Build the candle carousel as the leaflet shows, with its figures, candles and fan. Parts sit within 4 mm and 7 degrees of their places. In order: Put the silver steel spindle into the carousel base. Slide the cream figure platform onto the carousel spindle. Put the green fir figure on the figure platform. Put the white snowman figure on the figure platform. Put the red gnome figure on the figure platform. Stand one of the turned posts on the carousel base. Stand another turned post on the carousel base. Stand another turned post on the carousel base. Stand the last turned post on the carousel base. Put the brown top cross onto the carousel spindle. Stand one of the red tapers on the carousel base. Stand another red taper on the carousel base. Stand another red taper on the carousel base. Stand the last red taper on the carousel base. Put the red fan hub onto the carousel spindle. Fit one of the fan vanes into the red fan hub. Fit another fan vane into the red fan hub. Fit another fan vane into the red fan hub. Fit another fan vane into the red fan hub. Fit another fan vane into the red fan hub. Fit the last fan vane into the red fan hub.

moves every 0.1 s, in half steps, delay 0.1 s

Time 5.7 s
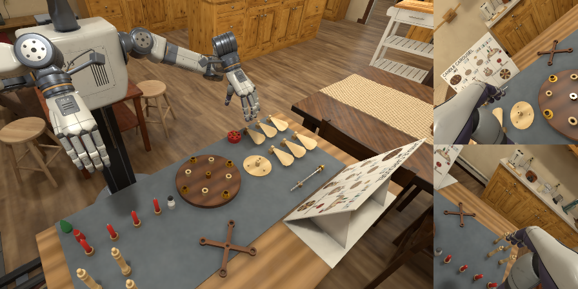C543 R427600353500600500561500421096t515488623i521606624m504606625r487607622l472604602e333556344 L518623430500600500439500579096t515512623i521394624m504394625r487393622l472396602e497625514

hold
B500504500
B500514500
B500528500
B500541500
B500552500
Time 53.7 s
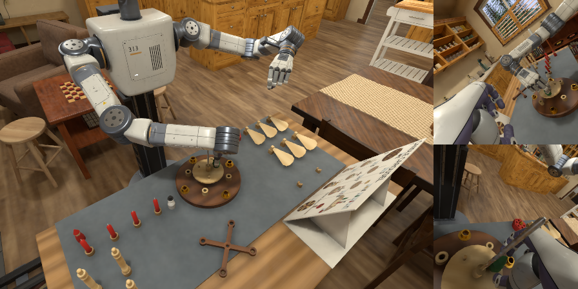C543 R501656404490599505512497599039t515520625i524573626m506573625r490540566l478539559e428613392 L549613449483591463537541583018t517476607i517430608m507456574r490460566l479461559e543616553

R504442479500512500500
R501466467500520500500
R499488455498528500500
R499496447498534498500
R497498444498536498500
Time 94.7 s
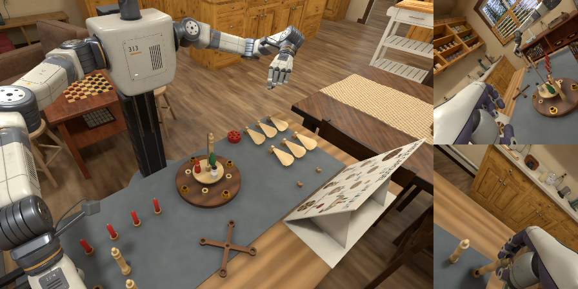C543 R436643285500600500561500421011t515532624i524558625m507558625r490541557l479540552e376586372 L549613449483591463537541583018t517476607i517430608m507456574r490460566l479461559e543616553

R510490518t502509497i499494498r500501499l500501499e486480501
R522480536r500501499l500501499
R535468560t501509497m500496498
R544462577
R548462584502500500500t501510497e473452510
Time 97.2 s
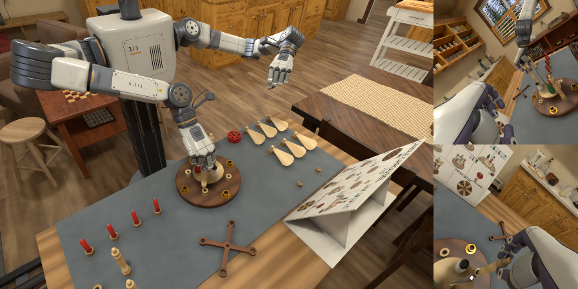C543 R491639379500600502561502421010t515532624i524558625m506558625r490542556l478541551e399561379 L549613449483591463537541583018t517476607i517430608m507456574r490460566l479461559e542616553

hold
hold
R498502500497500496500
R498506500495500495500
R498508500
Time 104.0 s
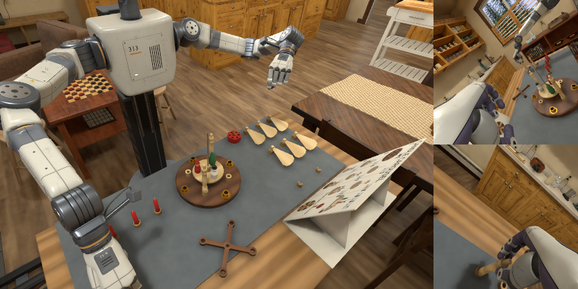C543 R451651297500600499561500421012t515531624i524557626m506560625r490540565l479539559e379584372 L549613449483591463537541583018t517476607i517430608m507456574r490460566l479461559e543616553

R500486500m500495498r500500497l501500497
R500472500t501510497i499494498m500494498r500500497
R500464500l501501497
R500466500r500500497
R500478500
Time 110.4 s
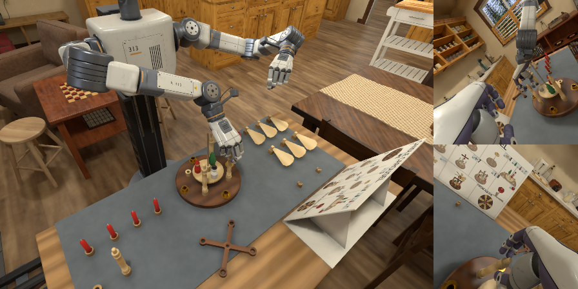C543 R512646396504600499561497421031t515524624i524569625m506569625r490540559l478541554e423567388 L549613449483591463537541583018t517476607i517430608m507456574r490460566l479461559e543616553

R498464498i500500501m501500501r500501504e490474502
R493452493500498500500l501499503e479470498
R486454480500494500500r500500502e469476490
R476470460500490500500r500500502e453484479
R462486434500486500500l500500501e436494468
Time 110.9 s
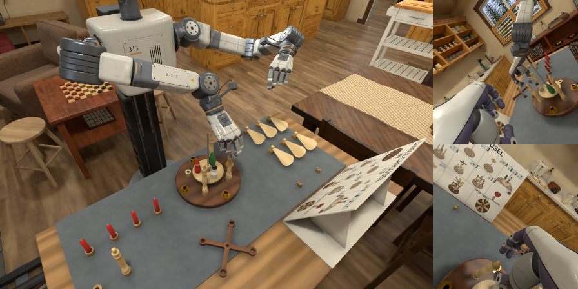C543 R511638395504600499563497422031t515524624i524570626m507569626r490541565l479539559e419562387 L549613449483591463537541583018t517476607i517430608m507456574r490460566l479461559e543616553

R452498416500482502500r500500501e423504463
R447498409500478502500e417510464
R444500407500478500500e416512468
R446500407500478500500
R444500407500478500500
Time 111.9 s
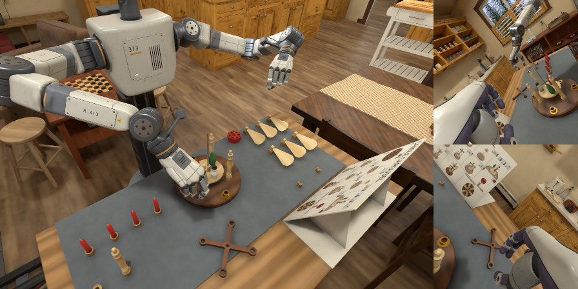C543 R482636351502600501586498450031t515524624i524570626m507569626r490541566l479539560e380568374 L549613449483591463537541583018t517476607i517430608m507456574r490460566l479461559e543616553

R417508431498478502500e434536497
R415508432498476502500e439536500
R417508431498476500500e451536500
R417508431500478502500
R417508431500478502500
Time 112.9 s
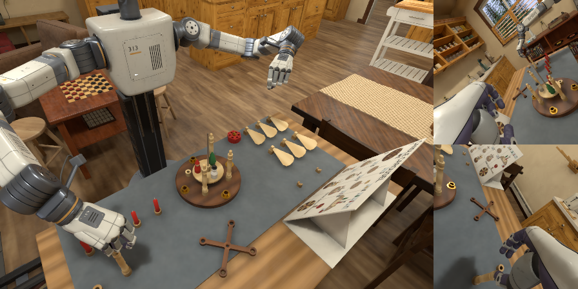C543 R440640316501600500599499485031t515524624i524570626m507569626r490541566l479539560e358585374 L549613449483591463537541583018t517476607i517430608m507456574r490460566l479461559e542616553

R497498496
hold
hold
R500514500
R500528500
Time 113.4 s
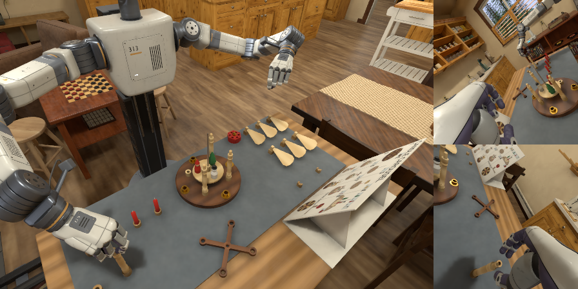C543 R437640314500600500599500488031t515524624i524570626m507569626r490541566l479539560e358584374 L549613449483591463537541583018t517476607i517430608m507456574r490460566l479461559e543616553

R502538500
R502538500
R500536500
R500532500
R500520500
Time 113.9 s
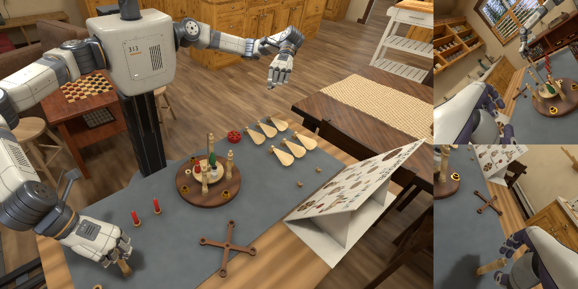C543 R437649314500600500599500488031t515524624i524570626m507569626r490541566l479539560e359588374 L549613449483591463537541584018t517476607i517430608m507456574r490460566l479461559e543616553

hold
hold
Rt500504501i500494500m500494500
R500500500
Rt500505500i500493500m500494500
Rt500506500i500493500m500494500
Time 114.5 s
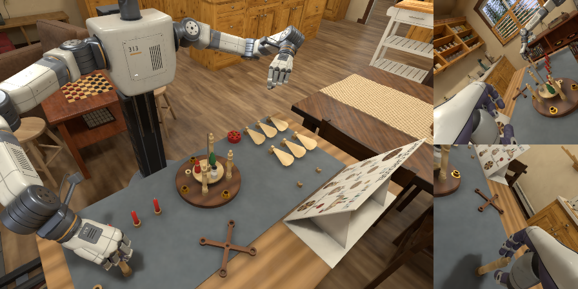C543 R437651314500600500599500488024t515526625i524565626m507565626r490541566l479539560e359590374 L549613449483591463537541583018t517476607i517430608m507456574r490460566l479461559e543616553

Rt500506500i500493500m500494500
Rt500505500i500493500m500494500
Rt500501499i500498499m500494499
Rt500504499i499496499m500498499
Rt500510497i499495498m499498498r500500499l500500499
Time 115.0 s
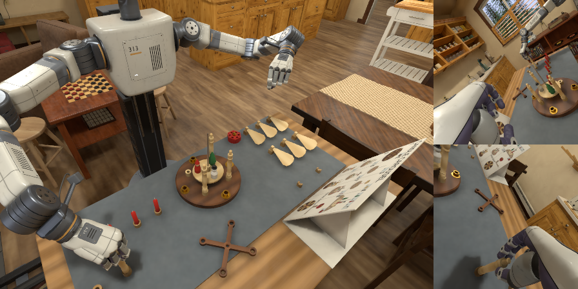C543 R438651314500600500599500488012t515531625i524558626m507558626r490541566l479539560e359590374 L549613449483591463537541583018t517476607i517430608m507456574r490460566l479461559e543616553

Rt501514496i499494498m499497498r500500497l501500497
R500498500t501512497
R500486500r500500497l501501497
R500470500m500496498r500500497l501501497
R500464500
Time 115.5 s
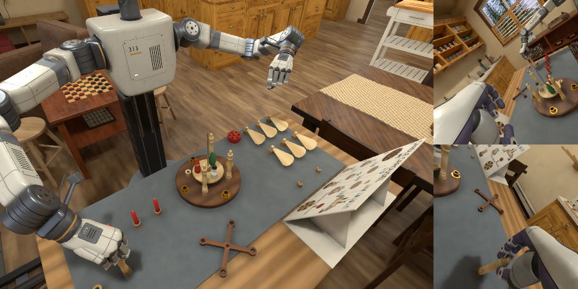C543 R438650314500600500599500488010t514533624i524558626m506558625r490541563l479539557e359589374 L549613449483591463537541583018t517476607i517430608m507456574r490460566l479461559e543616553

R500466500t502510497i498493498r500500497l500500498
R500478500l500500498
Rm500496499r500501497l500500498
hold
hold
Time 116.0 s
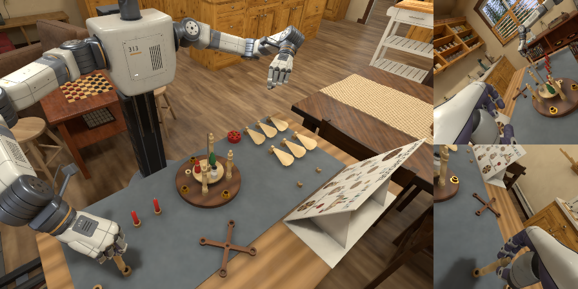C543 R438644314500600500599500488010t515533624i524558626m506557625r490541559l479540553e358587374 L549613449483591463537541583018t517476607i517430608m507456574r490460566l479461559e543616553

R511494524r500501499l500501499e492484502
R520486549
R530478576
R535474591502500500500
R541472600
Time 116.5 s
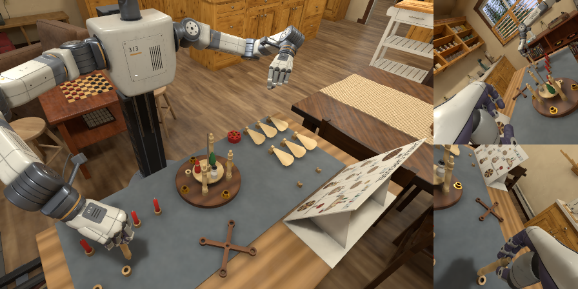C543 R441641323500600500599500488010t515533624i524558626m506557626r490542557l479541552e355583375 L549613449483591463537541583018t517476607i517430608m507456574r490460566l479461559e543617553

R541472600t502511497i498492497r499501499l500501499e485472507
R541474600502500500500t502512497m500495498
R541476600t502513496i498491497m500495497
R541484602
R543492601502500500500
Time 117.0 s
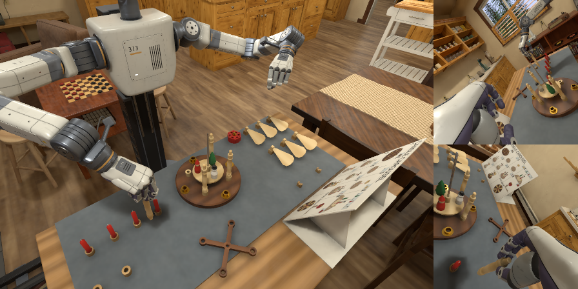C543 R452634350500600501599500488010t515533625i524558626m506557625r490543556l478542551e351577377 L549613449483591463537541583018t517476607i517430608m507456574r490460566l479461559e543616553

R543502601e526476497
R543510601t502511497i499492497m499496499
R544514603502500500500t502510498i499493498
R541516602
R541518602504500497500t502510497
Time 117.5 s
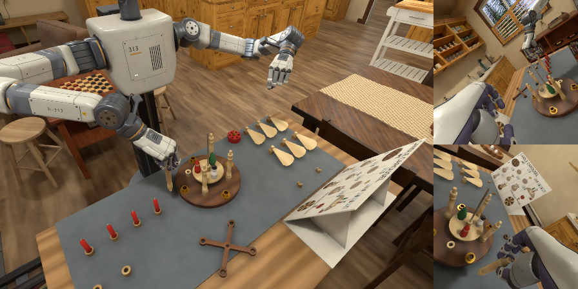C543 R463635376501600501599500488010t515533625i525557626m506557625r490543556l478542551e358572376 L549613449483591463537541583018t517476607i517430608m507456574r490460566l479461559e543616553

R540518598t502511497i498492497e558488492
R535514583
R527510562
R513506534
R504502511
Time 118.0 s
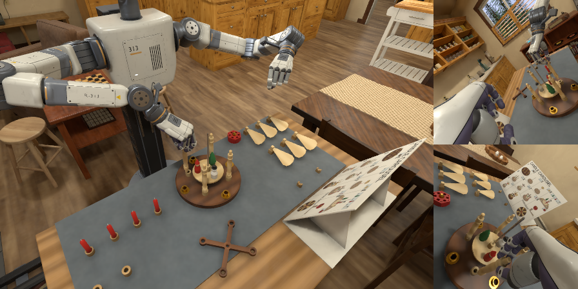C543 R473639399502600503599499488009t515533625i525558626m506557625r490543556l478542551e372570374 L549613449483591463537541584018t517476607i517430608m507456574r490460566l479461559e543616553

hold
Ri498491497
Rt502512497
R500502500498500500500t502512496
R498504500496500501500
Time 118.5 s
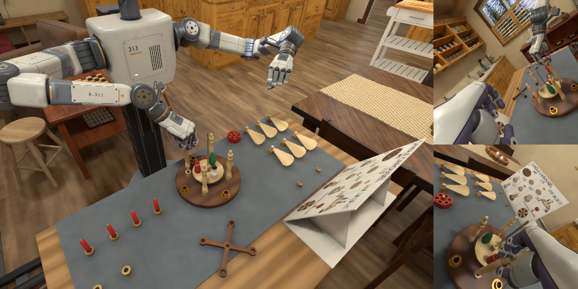C543 R474639401502600503599499488009t515533625i525558626m506557625r490543556l478542551e373570374 L549613449483591463537541583018t517476607i517430608m507456574r490460566l479461559e543616553

R498506502496500501500
R500506500i497490496
R500510500
R500516500
R500522500
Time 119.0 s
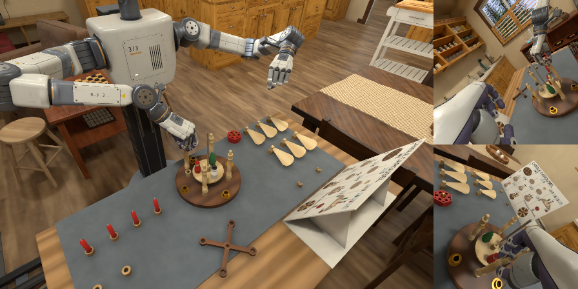C543 R473641401501600501599499488009t515533624i524557626m506556625r490543556l478542551e374571374 L549613449483591463537541583018t517476607i517430608m507456574r490460566l479461559e543616553

R500526500
R500520500
R500510500
hold
hold
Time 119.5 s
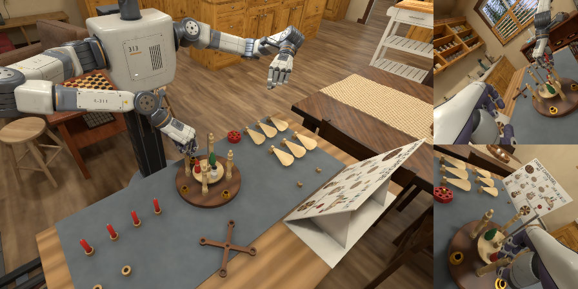C543 R474646401501600501599499488009t514533624i524557626m506556625r490543556l478542551e375574373 L549613449483591463537541584018t517476607i517430608m507456574r490460566l479461559e543616553

hold
Rt502507498i499495498m500498499
Rt500501500i500499500m500499500
Rt500498500i500502500m500502500
Rt500496500i500504500m500505500
Rt500490500i500511500m500513500r500499502l500499501
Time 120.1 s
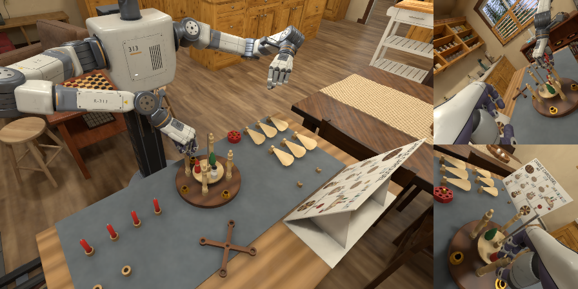C543 R473646401501600501599499488013t514531625i524559626m506557625r490543556l478542551e375574373 L549613449483591463537541583018t517476607i517430608m507456574r490460566l479461559e543616553

Ri499512499m500513500r500500504l501497503
Rt500496500i499507500m501508500r500499504l501498505
Rr501497504
Ri500499500r500498504l500500502
Rm500499500r500499505l500500502
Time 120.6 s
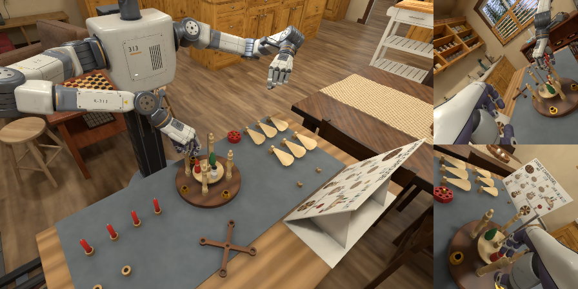C543 R473646401501600501599499488032t515524625i524570626m506570625r490540561l479539556e375574373 L549613449483591463537541583018t517476607i517430608m507456574r490460566l479461559e543616553

R500488500
R500464498r500500502l501500502e493474506
R502448491500504500500t501504500i500498500m500499500l501500502e491464508
R507446484500510500500t501509498i500496499m500497499r500500498l501500500
R512454471500518500500t500501500i500499500m500499500r500500501l500500502
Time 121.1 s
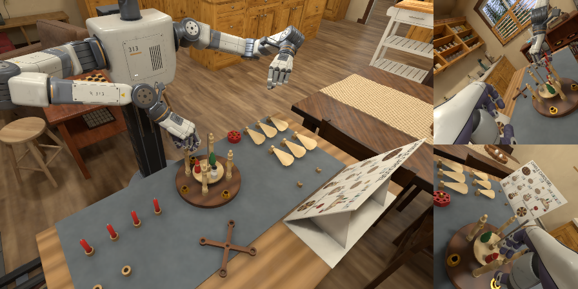C543 R474638400501600501599499485028t515526625i524568625m506569625r490540566l479539558e374570374 L549613449483591463537541583018t517476607i517430608m507456574r490460566l479461559e543616553

R519466455500528500500r500500501
R524478446500534500500
R525484442500536500500
R525494444500538500500e529490502
R524506446500538500500e533494501
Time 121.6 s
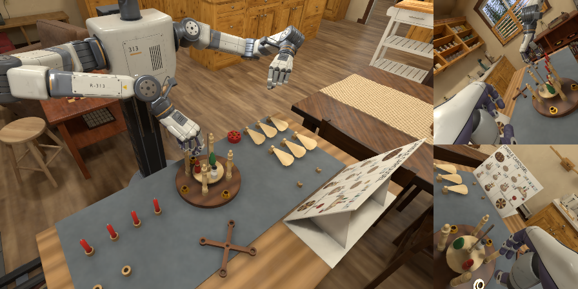C543 R479631387502600501591499459027t515526625i524567625m506568625r490540566l479539560e376566375 L549613449483591463537541584018t517476607i517430608m507456574r490460566l479461559e543616553

R522520447498538500500e537502501
R520534447498538500500
R522542449500538500500
R523544450500538500500
R521546451500538500500
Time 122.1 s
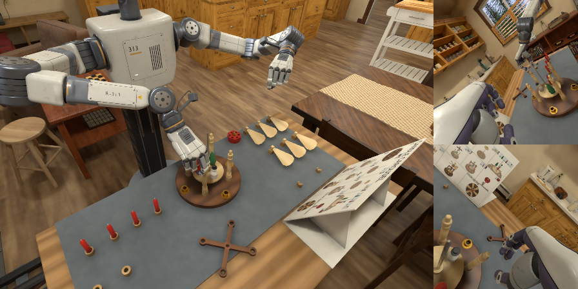C543 R485638373501600500572499430027t515526625i524567625m506568625r490540566l479539560e386568375 L549613449483591463537541584018t517476607i517430608m507456574r490460566l479461559e543616553

R521546451498536500500
R521546451498536500500e552522506
R521544451500538500500
R521544451500538500500
R521546451500538502500
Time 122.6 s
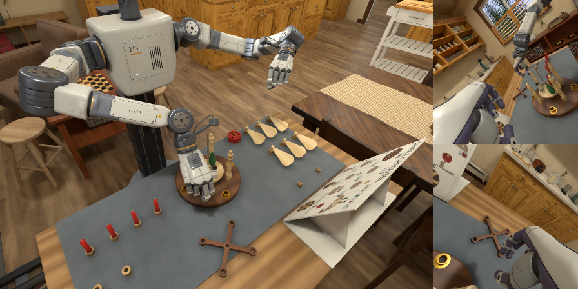C543 R490650360501600500544500410027t515526625i524567625m506568625r490540566l479539560e398574375 L549613449483591463537541584018t517476607i517430608m507456574r490460566l479461559e543616553

R521546451500538500500
R523546450498538500500
R521544451498536500500e557536521
R523544450500538500500e565538528
R522544449500538500500
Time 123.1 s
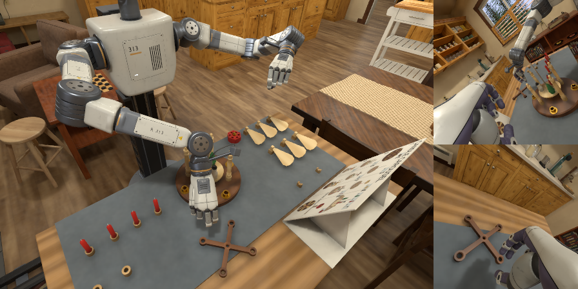C543 R496662347500600500512500401027t515526625i524567625m506568625r490540566l479539560e412585379 L549613449483591463537541584018t517476607i517430608m507456574r490460566l479461559e543616553

R521546451498536500500
R519540455498532500500
R515532464498528500500
R510520478500520500500
R504510489
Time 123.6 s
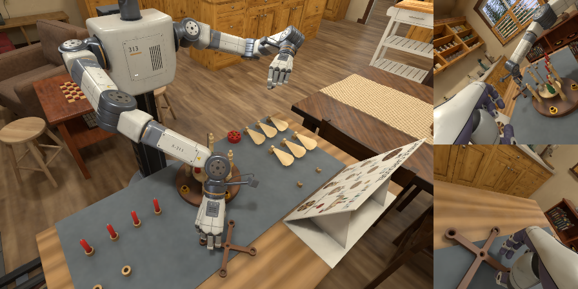C543 R500672336500600500482500402027t515526625i524567625m506568625r490540566l479539560e429598390 L549613449483591463537541584018t517476607i517430608m507456574r490460566l479461559e543616553

hold
hold
hold
hold
hold
R500514500
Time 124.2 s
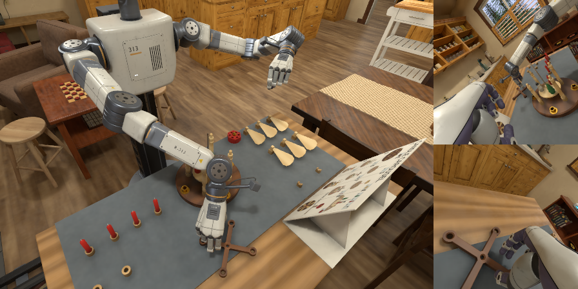C543 R501673335500600500480500402027t515526625i524567625m506568625r490540566l479539560e432600392 L549613449483591463537541583018t517476607i517430608m507456574r490460566l479461559e543616553

R500528500
R500536500
R500532500498500500500
R500520502
hold
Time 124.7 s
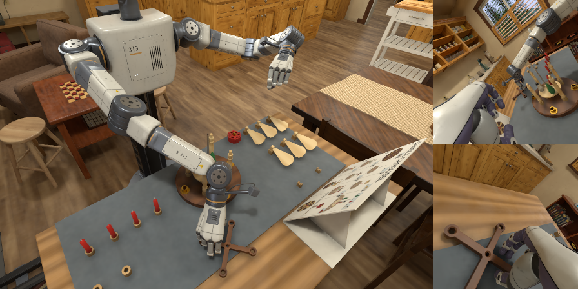C543 R501680335500600500481500402027t515526625i524567625m506568625r490540566l479539560e434605395 L549613449483591463537541584018t517476607i517430608m507456574r490460566l479461559e543616553

R500500500
Rt500506500i500495500m500495500
hold
Rt500506500i500495500m500495500
Rt500506500i500495500m500495500
Rt500505500i500495500m500495500
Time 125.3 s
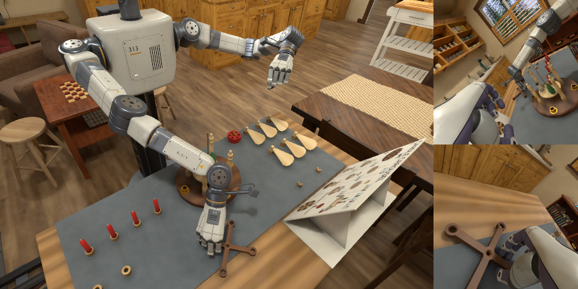C543 R501680335500600500480499402017t515531625i524563625m506563625r490540566l479539560e434606395 L549613449483591463537541583018t517476607i517430608m507456574r490460566l479461559e543616553

Rt500506500i500494500m500495500
Rt500502499i500499499m500499499
Rt501508497i499497498m500498498r500500499l500500499
Rt501513495i499495497m500496497r500500497l501500497
Rt502516495i499493498m499494498
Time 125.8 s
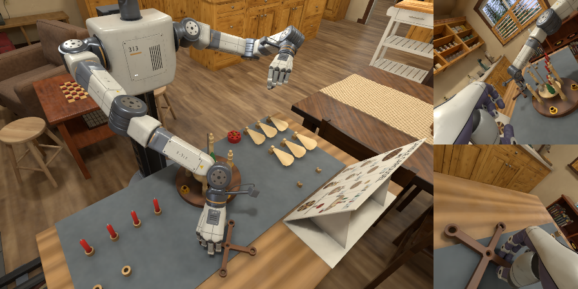C543 R501680335500600500480500402011t515534624i524560625m506560625r490540566l478539559e434606395 L549613449483591463537541583018t517476607i517430608m507456574r490460566l479461559e543616553

R500498500m499493498r500500497l501501497
R500488500i498492498r500500497l501500497
R500476500m500493497r500500497
R500470498r500500497l500500498
R500472500
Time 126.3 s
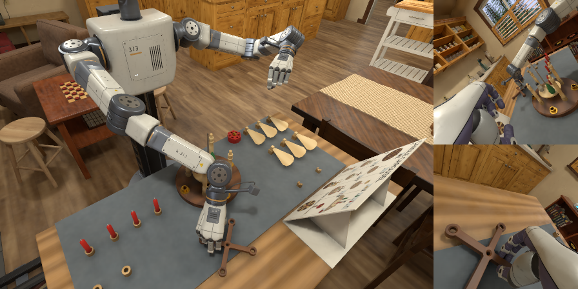C543 R501677335500600499480499402009t515535624i523559626m506559625r490540561l479539555e433604394 L549613449483591463537541583018t517476607i517430608m507456574r490460566l479461559e543616553

R500482500t501514495r500501497l500500498
R500492500
Rr500501498l500501498
hold
Rr500501499
R500490508
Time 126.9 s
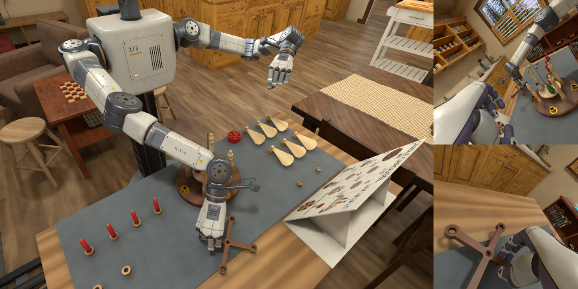C543 R501674335500600500480499402009t515535624i523559626m506559625r490541557l479540552e432601392 L549613449483591463537541583018t517476607i517430608m507456574r490460566l479461559e543616553

R495470524500498498500r499501499l500501499e478460474
R490446541
R483426557500498500500
R483416567500498500500r500501499
R483410567500498500500
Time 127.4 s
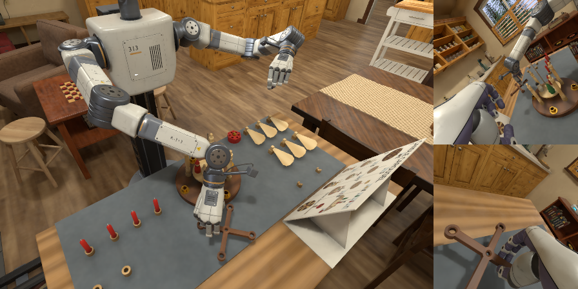C543 R499664343501600499482499402009t515535624i523559625m506559625r490542556l478541551e425591386 L549613449483591463537541583018t517476607i517430608m507456574r490460566l479461559e542616553

R483410569500498500500e467432486
R481410569500498500500e468430492
R481412569500498500500e473436497
R483410569502498500500e476440501
R483410569500496500500e481440506
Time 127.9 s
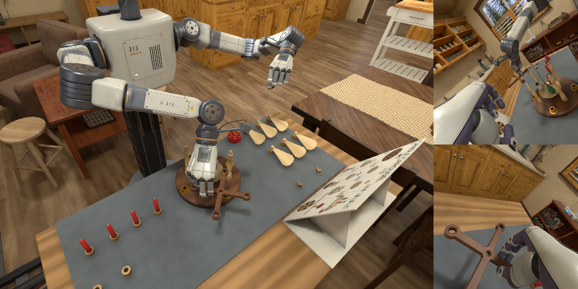C543 R494641360502600498484498401009t515535624i523559625m506559625r490543556l478541551e416573382 L549613449483591463537541583018t517476607i517430608m507456574r490460566l479461559e543616553

R483410569
R482416571500498500500
R481424577500498498500
R479446586
R476474595500498500500e503466516
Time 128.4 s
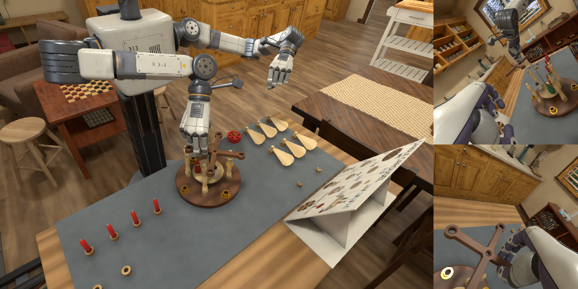C543 R489619379503600496486497401009t515535624i523559625m506559625r490543556l478541551e412560384 L549613449483591463537541583018t517476607i517430608m507456574r490460566l479461559e543616553

R478498590500496500500e509460525
R483514575e513468522
R488518549e513488514
hold
hold
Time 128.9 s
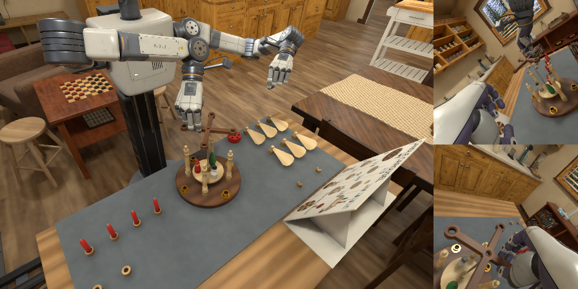C543 R484618399504600496488496401009t515535624i523559625m506559625r490543556l478541551e414552389 L549613449483591463537541583018t517476607i517430608m507456574r490460566l479461559e543616553

hold
R500500500
hold
R500504502
R502508500502500500500
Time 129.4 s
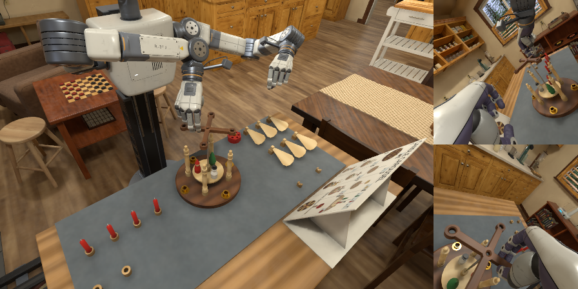C543 R484618400503600496488497401009t515535624i523559625m506559625r490543556l478541551e414552389 L549613449483591463537541583018t517476607i517430608m507456574r490460566l479461559e543616553

R502514500
R500518500
R500522500
R500524500
R500524500
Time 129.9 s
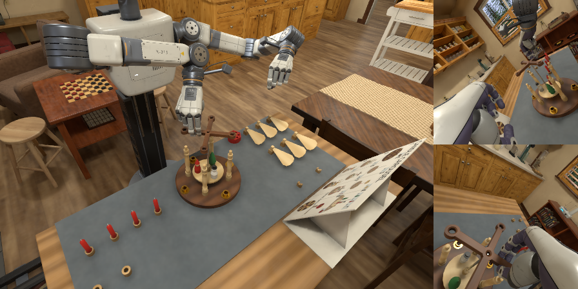C543 R484623400504600497488498401009t515535624i523559625m506559625r490543556l478541551e415554388 L549613449483591463537541583018t517476607i517430608m507456574r490460566l479461559e543616553

R500528500
R500540500
R500554500
R500550500e512520498
R500540500
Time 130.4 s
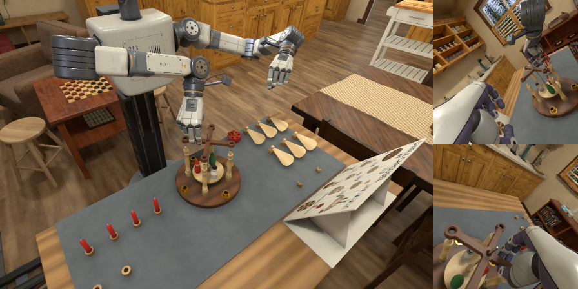C543 R484633400503600497488498401009t515535624i523559625m506559625r490543556l478541551e417560387 L549613449483591463537541583018t517476607i517430608m507456574r490460566l479461559e543616553

R500528500
R498524500
R500522500
R500522500
R500514500
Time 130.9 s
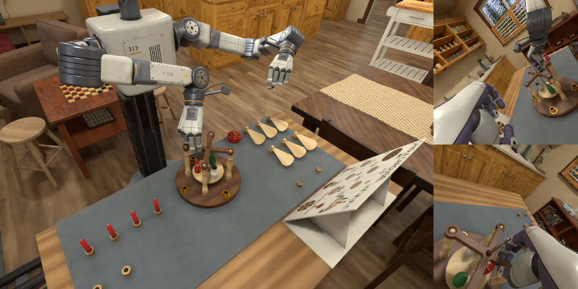C543 R484640400504600497488498401009t515535624i523559625m506559625r490543556l478541551e419563387 L549613449483591463537541583018t517476607i517430608m507456574r490460566l479461559e543616553

hold
hold
Rt500510497i500494498m500495498
Rt500503499i500498499m500498499
Rt500499500i500501500m500501500
Rt500497500i499504500m500503500
